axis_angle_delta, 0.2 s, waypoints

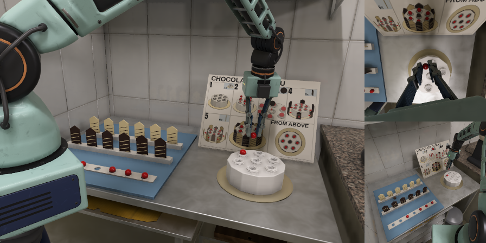R 669 2 946, 10 11 -99, 75 -66 0, 19. Base. Camera -16 -477 1251, 60 73 -33, 78 -63 2

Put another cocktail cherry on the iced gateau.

position: 0.8 -2.3 -0.8; rotation: -0.84 -0.51 -0.18 0.3; gripper: 1.8
base: 0.0 0.0 0.0
